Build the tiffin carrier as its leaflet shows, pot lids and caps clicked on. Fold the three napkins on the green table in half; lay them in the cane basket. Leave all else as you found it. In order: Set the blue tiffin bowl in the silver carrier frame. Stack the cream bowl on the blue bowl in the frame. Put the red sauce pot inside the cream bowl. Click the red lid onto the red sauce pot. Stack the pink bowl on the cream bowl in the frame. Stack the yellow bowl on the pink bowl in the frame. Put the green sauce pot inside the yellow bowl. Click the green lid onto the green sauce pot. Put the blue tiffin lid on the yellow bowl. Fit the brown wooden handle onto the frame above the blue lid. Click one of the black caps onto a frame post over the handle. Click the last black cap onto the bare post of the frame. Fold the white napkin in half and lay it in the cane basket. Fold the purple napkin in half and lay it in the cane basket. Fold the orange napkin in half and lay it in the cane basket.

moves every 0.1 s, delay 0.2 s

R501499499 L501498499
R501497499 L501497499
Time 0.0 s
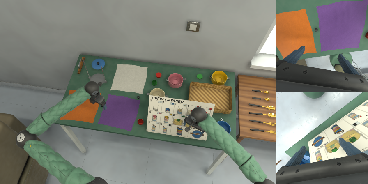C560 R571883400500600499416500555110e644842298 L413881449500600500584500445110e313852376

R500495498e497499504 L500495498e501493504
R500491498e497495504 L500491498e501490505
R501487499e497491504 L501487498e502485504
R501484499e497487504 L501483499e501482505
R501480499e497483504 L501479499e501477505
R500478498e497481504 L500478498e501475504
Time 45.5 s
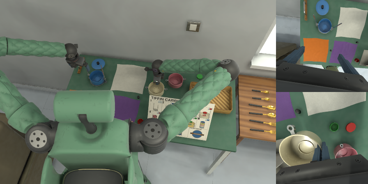C560 R515891497500600500517500598003e602769434 L387837495504599513595500470110e291715434

R460466514e471490526
R461467513500502500500e470490525
R461467513500502500500
R461465513500502500500
R461467513
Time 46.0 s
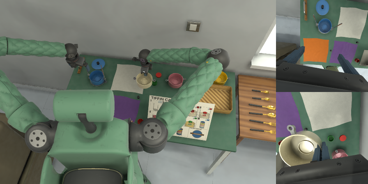C560 R494874506500600500521500598003e590761446 L387838496504599513595500470110e291715434

R461468514500502500500
R460469515e463491523
R458472515500502501500e462492522
R454481516500502501500
R453492515500502500500
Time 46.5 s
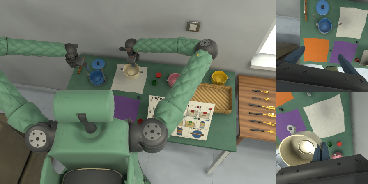C560 R473857514500600500524500597003e575754456 L387837496504599513595500470110e291715434

R451496516500502500500
R451498516500502500500
R451499516501502501500e447509520
R451499516501502501500
R451497516501502500500
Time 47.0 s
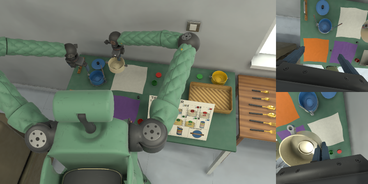C560 R447853524500600499528501596003e553754468 L386838496504599513595500470110e291715434

R452498515500502500500
R450497516500502501500
R451499516500502501500
R453502515501502500500
R456507514501502500500
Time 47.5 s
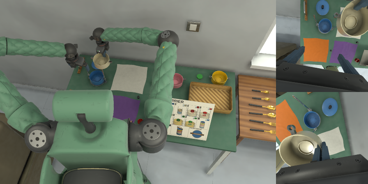C560 R420853534500600499532501595003e526758475 L386837496504599513595500470110e291715434

R471519509
R489530503
R500529500
R503520499
R502508499e487512499
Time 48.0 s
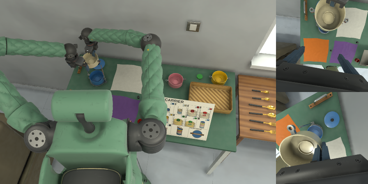C560 R401861541500600500534500594003e506766477 L386838496504599513595500470110e292715434

R501502498e488507499
hold
hold
hold
hold
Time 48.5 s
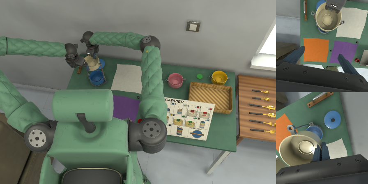C560 R402867541500600500534500594003e505769477 L387837496504599513595500470110e292715434

hold
hold
R502497498
R503497498
hold
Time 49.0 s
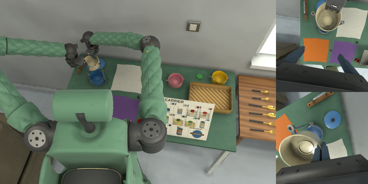C560 R402867541500600500534500594003e505769477 L386838496504599513595500470110e292715434

hold
hold
R501500499
R501501499
R501502498
R501503498
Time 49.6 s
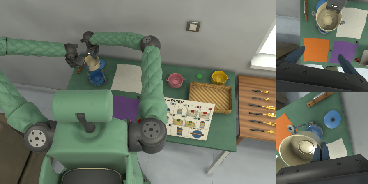C560 R402867541500600500534500594003e505769477 L386837496504599513595500470110e292715434

R501505498
R501505499
R501504499
R501503499
R501502499500501500500
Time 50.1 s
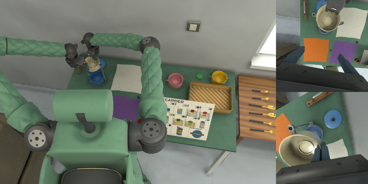C560 R402871541500600500534500594003e505771477 L386837496504599513595500470110e292715434

R501501498
R501500498
hold
hold
R501497499
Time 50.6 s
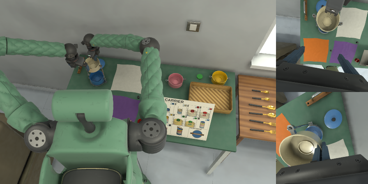C560 R402873541500600500535500594003e504772477 L386837496504599513595500470110e292715434

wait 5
R501505499
R501513499
R501523498
R501529499
R501533498
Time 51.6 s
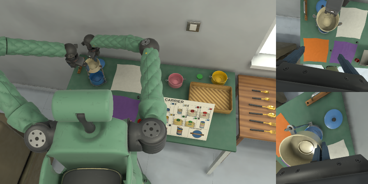C560 R402876541500600500535500594003e503774477 L386837496504599513595500470110e292715434

R501533498
R502532498
R502530499
R501524499
R501518498
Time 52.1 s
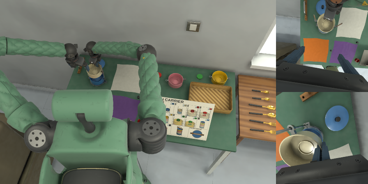C560 R402894540500600500535500594003e499785476 L386838496504599513595500470110e292715434

R501508498
hold
hold
R501498499
R501499499
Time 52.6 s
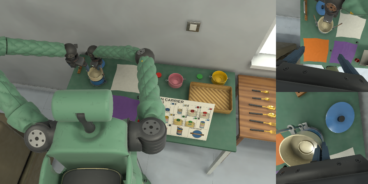C560 R402902540500600500535500594003e497791474 L386837496504599513595500470110e292715434

R501501499
R501502499
R501502498
R501501498
R501501499
R501500499
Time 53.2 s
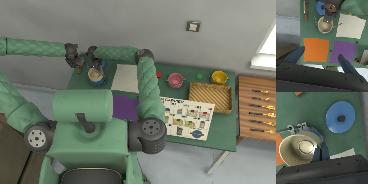C560 R402904541500600500535500594003e496792474 L386838496504599513595500470110e292715434

hold
hold
R501498499500500500527
hold
hold
hold
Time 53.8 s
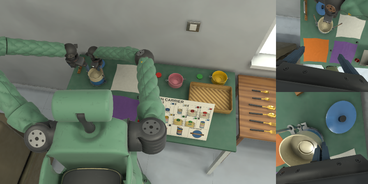C560 R402905541500600500535500594003e496793474 L386837496504599513595500470110e292715434

hold
hold
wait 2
R501490499500500500538
R501481499
R501469499
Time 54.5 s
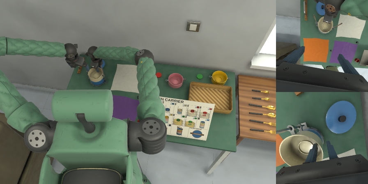C560 R402905541500600500535500594030e496793474 L386838496504599513595500470110e292715434

R501461498
R502452499
R501447499e502473503
R501443499
R501445498500500500500
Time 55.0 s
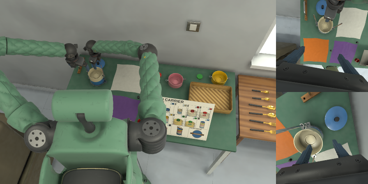C560 R402885541500600500535500594068e501783476 L386838496504599513595500470110e292715434

R504445499
R509447499
R526463497500502500500
R543479497500504500500
R553491497499505500500
